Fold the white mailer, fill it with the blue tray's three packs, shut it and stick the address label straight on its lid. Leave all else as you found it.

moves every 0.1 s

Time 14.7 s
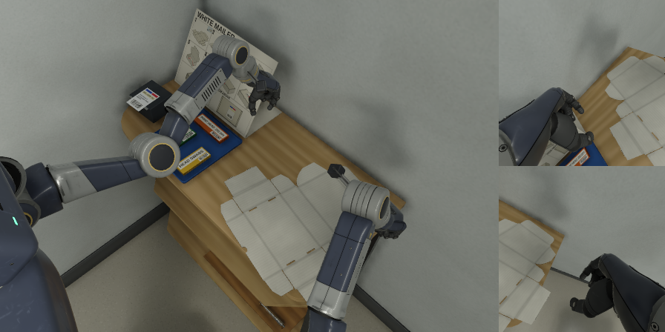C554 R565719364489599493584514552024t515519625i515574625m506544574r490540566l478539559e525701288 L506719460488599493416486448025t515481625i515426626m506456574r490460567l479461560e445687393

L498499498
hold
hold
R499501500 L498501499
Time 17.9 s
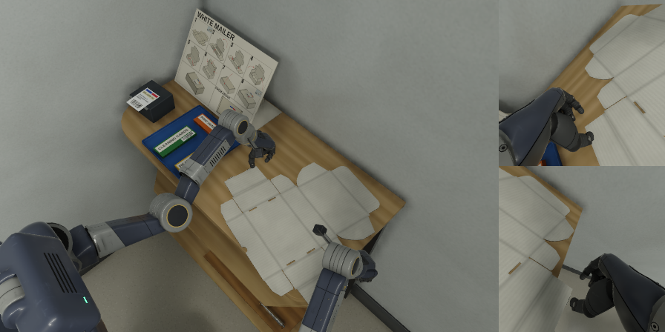C554 R565782364489599493584514552024t515519625i515574625m506544574r490540566l478539559e525762288 L506781460488599493416486448025t515481625i515426626m506456574r490460567l479461560e445747392

R498509500e501511502 L499509499e498509502
R499504499e500504502 L498504499
hold
hold
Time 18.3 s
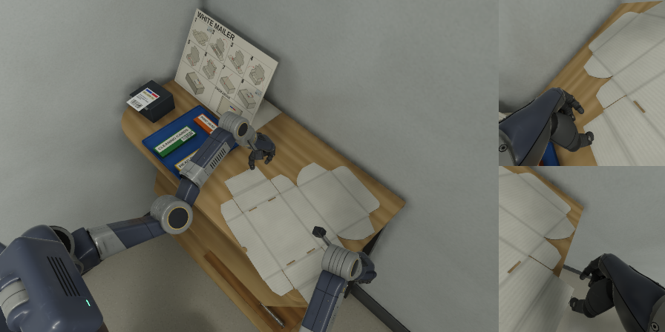C554 R565783364489599493584514552024t515519625i515574625m506544574r490540566l478539559e525765288 L506783460488599493416486448025t515481625i515426626m506456574r490460567l479461560e445750393

hold
R499510502499500503500 L498512500
R499519504497500505500 L497522501
R499519503497499504500 L497522501500499499500
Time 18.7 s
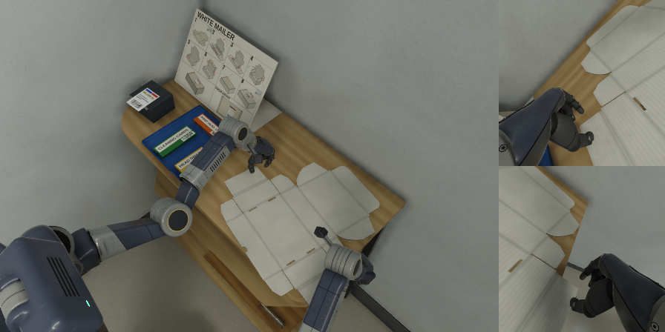C554 R565789365484598490584519551024t515519625i515574625m506544574r490540566l478539559e524765290 L506789460488599493416486448025t515481625i515426626m506456574r490460567l479461560e445753392

R499515501499499503500 L498517500
R498512500 L498513498
R498509499500500500500 L498509498
L498506499
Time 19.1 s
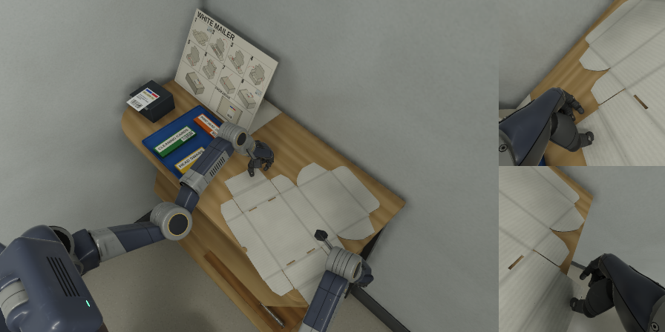C554 R565794365482598489583521552024t515519625i515574625m506544574r490540566l478539559e523767290 L506793460489599493416488447024t515481625i515427625m506456574r490460567l479461560e444757391

R499501500
Li500499500
hold
R498500500 L497505498i499498500
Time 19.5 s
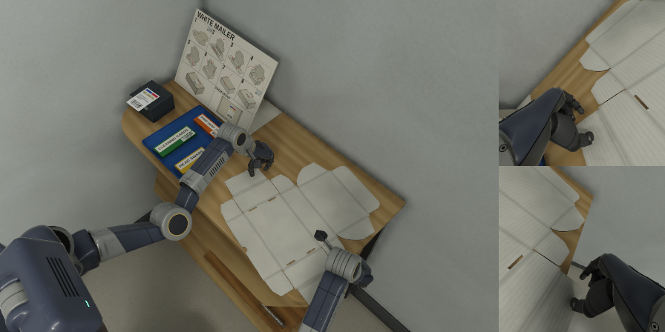C554 R565794365482598489583521552024t515519625i515574625m506544574r490540566l478539559e523768290 L506793460490599494416488447024t515481625i516427625m506456574r490460567l479461560e444757391

R493501497 L492505495
R489502493 L485504491i499497501
R489501492500498500500 L479504486499498502500
R490500493500496500500 L477505483499497502500i500502500
